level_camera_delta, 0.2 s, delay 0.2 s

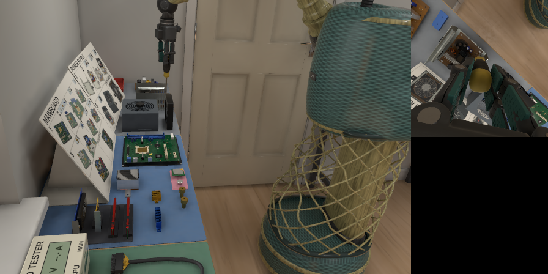R -147 400 1535, 0 100 0, 58 0 -81, 29. Base. Camera 638, 3 45 89, 100 -7 0

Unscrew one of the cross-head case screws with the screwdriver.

R500504502500511500471 B500500500
